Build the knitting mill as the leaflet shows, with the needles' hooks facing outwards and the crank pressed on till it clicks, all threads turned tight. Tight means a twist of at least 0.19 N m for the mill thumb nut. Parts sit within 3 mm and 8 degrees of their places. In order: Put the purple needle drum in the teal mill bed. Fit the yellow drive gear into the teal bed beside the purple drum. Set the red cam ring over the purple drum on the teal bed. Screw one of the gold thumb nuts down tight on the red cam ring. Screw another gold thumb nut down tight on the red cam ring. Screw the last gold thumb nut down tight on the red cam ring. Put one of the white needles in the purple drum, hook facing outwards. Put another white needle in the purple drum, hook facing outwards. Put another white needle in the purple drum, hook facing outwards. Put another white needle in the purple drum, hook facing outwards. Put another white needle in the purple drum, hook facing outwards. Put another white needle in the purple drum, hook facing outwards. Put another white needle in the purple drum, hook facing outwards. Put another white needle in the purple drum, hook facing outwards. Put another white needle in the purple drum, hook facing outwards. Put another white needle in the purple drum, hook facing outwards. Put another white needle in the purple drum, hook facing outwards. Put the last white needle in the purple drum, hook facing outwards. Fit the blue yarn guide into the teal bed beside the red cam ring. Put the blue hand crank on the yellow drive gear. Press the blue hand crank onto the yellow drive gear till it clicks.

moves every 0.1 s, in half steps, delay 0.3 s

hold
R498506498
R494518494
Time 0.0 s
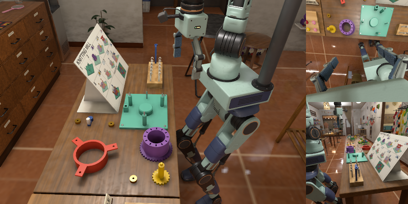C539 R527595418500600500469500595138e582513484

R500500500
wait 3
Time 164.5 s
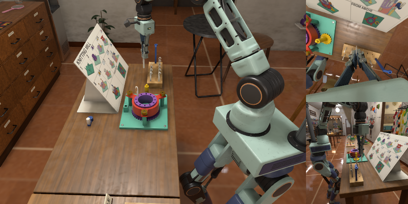C539 R487634512500600500443500582002e541540448

R499478378498406500500
R505480389498416500500
R509484407498430498500
R512492425498444498500
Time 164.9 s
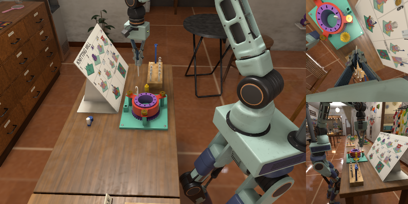C539 R481629485500600501402500520002e547529435

R511514443498458498500
R509534457498468500500
R505540478498484500500
R502534492500494500500
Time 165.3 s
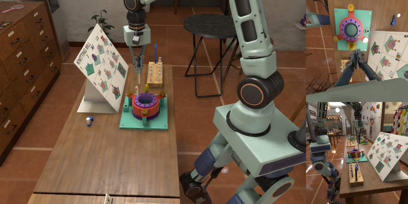C539 R483626464500600502406501467002e554522426

R500524500
R500518500500500500500
hold
R500502500
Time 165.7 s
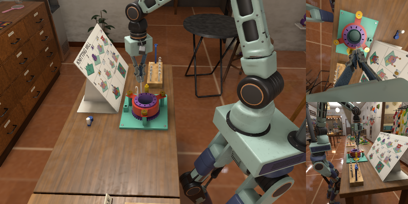C539 R485633458501600501412501453002e554522425

hold
hold
hold
hold
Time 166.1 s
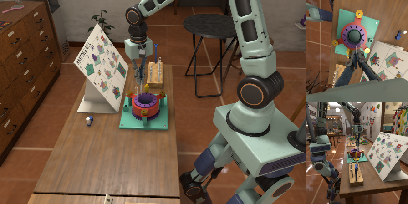C539 R485636458501600501412501452002e553522426

R500506500
R500516500
R500528500
R500534500
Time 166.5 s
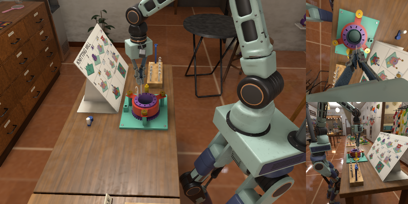C539 R485636458501600501412501453002e553522426

R500530500
R500520500
R500510500
R500504500500500500510
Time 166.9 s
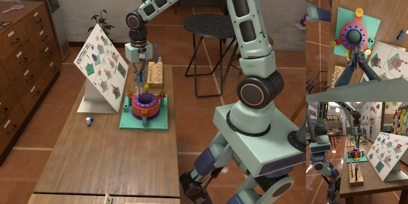C539 R485641458501600501412501453002e551523427

R500500500500500500503
hold
hold
hold
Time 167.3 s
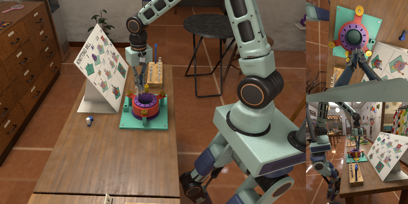C539 R485644458500600501412501453006e550524428

hold
hold
hold
hold
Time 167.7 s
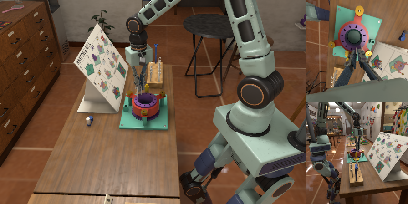C539 R485644458500600501412501453008e550524428

hold
hold
R500498500
R500486500
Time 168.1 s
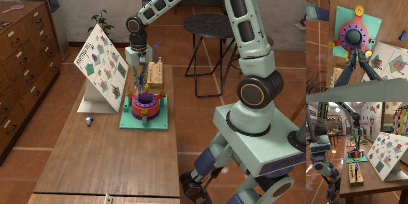C539 R485643458500600501412501453008e550524428

R500470500
R502448502500502500500
R502432508500506500500
R503440522500520500500
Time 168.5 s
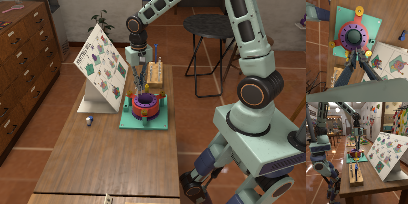C539 R485642458500600501412501453008e551524428

R506460540500534500506
R510486560498550500500
R514506573498564500500
R520520593500582500500
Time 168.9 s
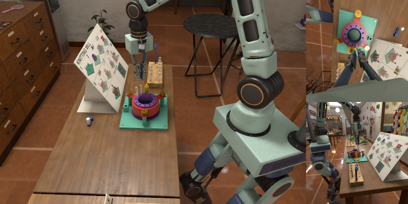C539 R485630460500600501409501459008e555521425

R521524609500596500500
R523524621500606500500
R525526625502608500500
R525526625502610500500
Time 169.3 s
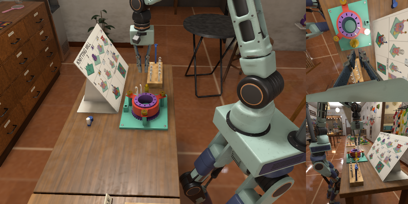C539 R488630476500600500400500505014e553524430

R523524621502608500500
R520520605502594500500
R517518587502578500500
R514526567502562500500
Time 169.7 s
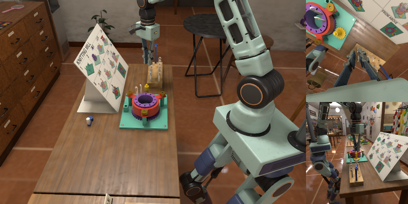C539 R493635502500600500435501576014e546533441

R509538550502544502500
R506556530502526502500
R503566512502512500500
R500558502
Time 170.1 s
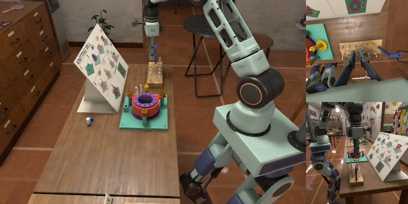C539 R497640522501600499490501599014e541544452

R498540498500500500486
R500518498
hold
hold
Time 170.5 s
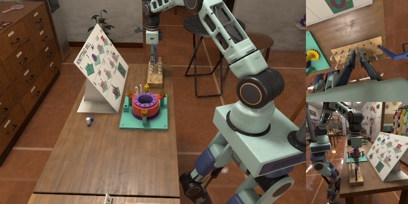C539 R497652526501600500503500600014e538550456

hold
hold
hold
hold
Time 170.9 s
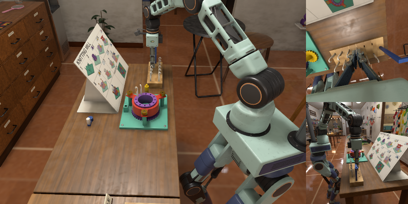C539 R497655526500600500503500600003e538551457

R500486500
R500468500
R500440500
R500420498500498500500
R497412490502494500500
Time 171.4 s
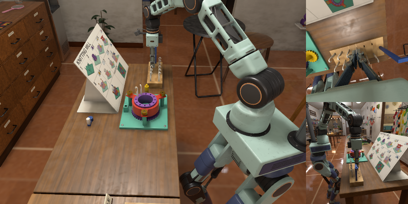C539 R497654526500600500503500600002e538550456

R497422480500486500500
R496450458500472500500
R494472438500458500500
R491484412500442498500
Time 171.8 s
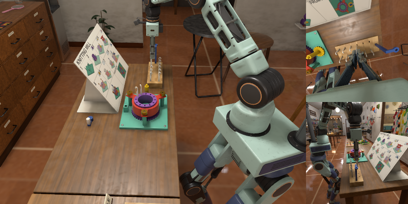C539 R497638525500600500501500600002e540545453

R488486393498426498500
R487486377498416498500
R486486367500410500500
R484486367500410500500
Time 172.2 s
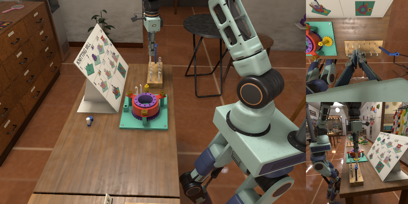C539 R496630512500600501470499595002e545535444

R484486369498412498500
R487488389498424498500
R491494408498436498500
R494512430498452500500
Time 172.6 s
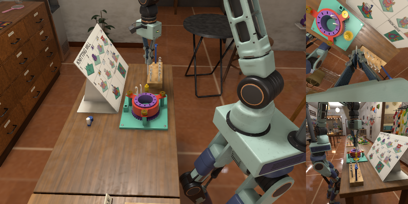C539 R493628484500600502418499557002e553523429

R493532446498464500500
R496540470498480500500
R497536490
R500528500
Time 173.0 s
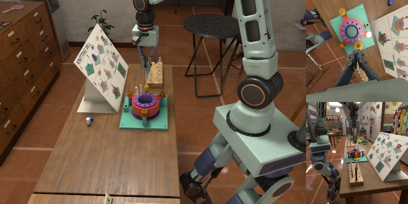C539 R491627464500600502401500512002e557519420

R500518500500500500500
R502508500
hold
hold
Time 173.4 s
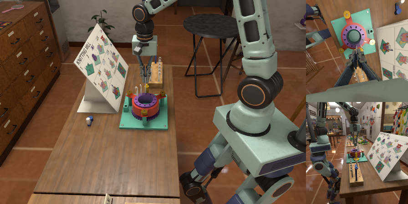C539 R491635460500600501400500503002e555520422

hold
hold
hold
hold
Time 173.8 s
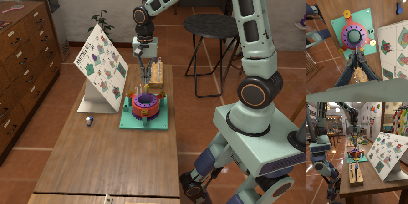C539 R491636460500600501400500503002e555520422

hold
R500508500
R500516500
R500528500
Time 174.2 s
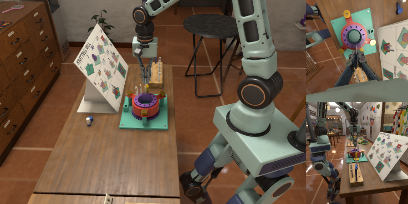C539 R491636460500600501400500503002e555520422

R500534500
R500528500
R502520498
hold
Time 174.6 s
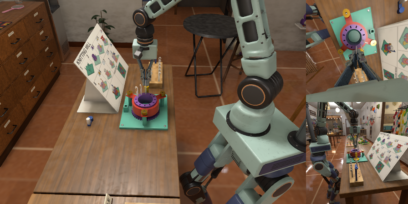C539 R491639460500600501400500503002e554521423

R500502500500500500510
R500500500500500500503
hold
hold
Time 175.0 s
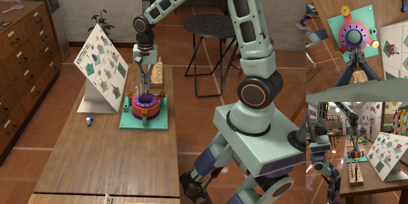C539 R491644460500600501400500503002e552522424

hold
hold
R498486500
R498470502
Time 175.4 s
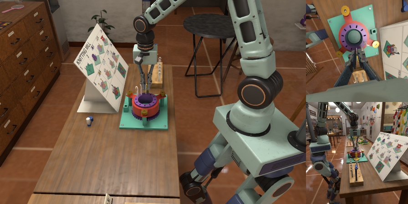C539 R491644460500600501400500503008e552522424

R500446502500502500500
R502432508500506500500
R503440524500518500500
R505460544500532500506
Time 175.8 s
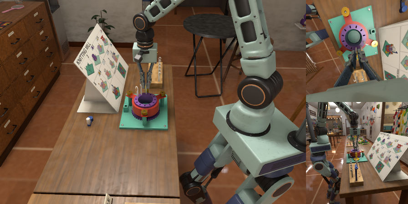C539 R491641460500600501400500503008e553521423

R506488564498548500500
R509510580498560500500
R512524601500576500500e473526552
R513528615500588500500e468534560
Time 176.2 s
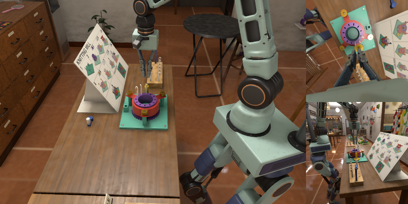C539 R492629465500600501401500516008e557519421

R515530625500596500500e464542564
R515530625502596500500
R513528617502590500500
R510526596502574500500
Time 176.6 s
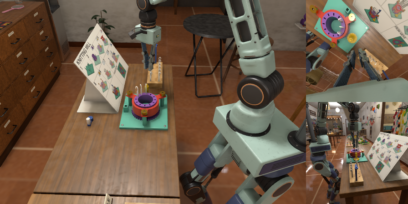C539 R494632485500600500425500566014e551525432

R508530574502558500500
R507538556502544500500
R504556534502526502500
R501568514502510502500
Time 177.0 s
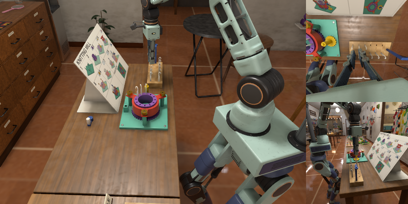C539 R496638510501600499480501598014e543536445

R500560502
R500538500502500500486
R500518498
hold
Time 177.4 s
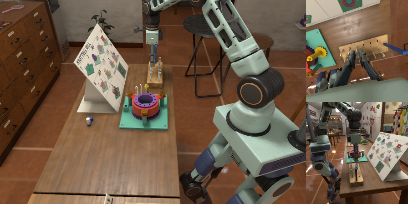C539 R497649518500600499502501600014e540544451

hold
R500500500
hold
hold
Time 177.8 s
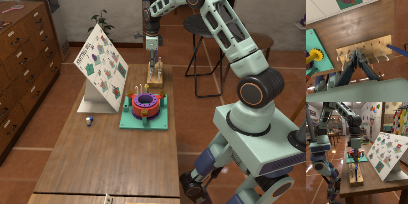C539 R497655518500600500502500600003e538545452

hold
R500488500
R500472500
R500446500
R498426500
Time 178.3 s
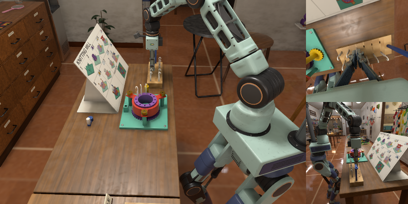C539 R497655518500600500502500600002e539545452

R500416494500498500500
R499422486500492500500
R500444466500482500500
R499466444498474498500
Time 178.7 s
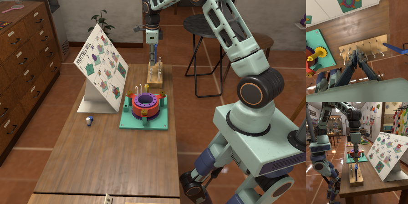C539 R497644518500600500502500600002e541542449

R499480420498462498500
R498484402500450500500
R499486384500442500500
R499486376498440498500
